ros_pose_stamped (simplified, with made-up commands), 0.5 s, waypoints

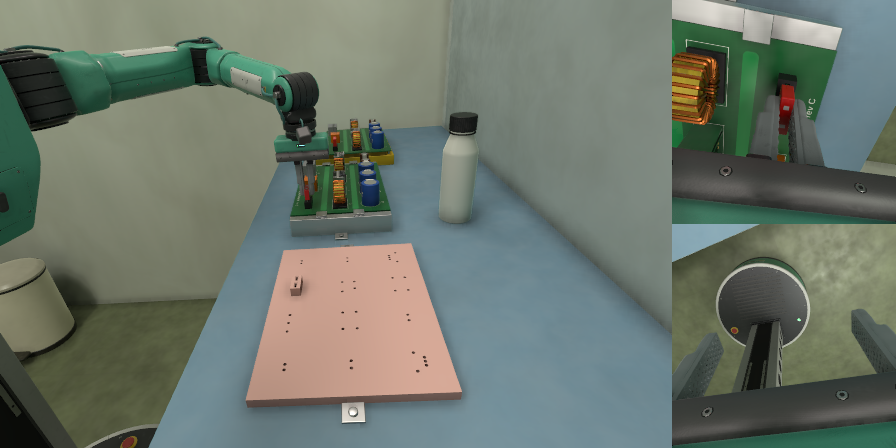R 380 -198 284, 0 0 -100, 0 -100 0, 110. L 507 418 73, 0 0 -100, -98 -18 0, 9. Base. Camera 730 -316 380, -19 86 -47, 98 18 -7
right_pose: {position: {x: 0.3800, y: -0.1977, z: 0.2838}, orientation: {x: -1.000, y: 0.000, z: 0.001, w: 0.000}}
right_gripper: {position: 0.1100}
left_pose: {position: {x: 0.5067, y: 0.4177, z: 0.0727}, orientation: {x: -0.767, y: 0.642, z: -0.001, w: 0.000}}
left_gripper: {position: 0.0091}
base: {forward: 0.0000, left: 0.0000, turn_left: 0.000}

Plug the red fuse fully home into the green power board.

right_pose: {position: {x: 0.3805, y: -0.1969, z: 0.2837}, orientation: {x: -1.000, y: 0.000, z: 0.001, w: 0.000}}
left_pose: {position: {x: 0.5064, y: 0.4170, z: 0.0519}, orientation: {x: -0.768, y: 0.641, z: 0.000, w: -0.002}}
left_gripper: {position: 0.0000}
base: {forward: -0.0002, left: 0.0000, turn_left: 0.000}
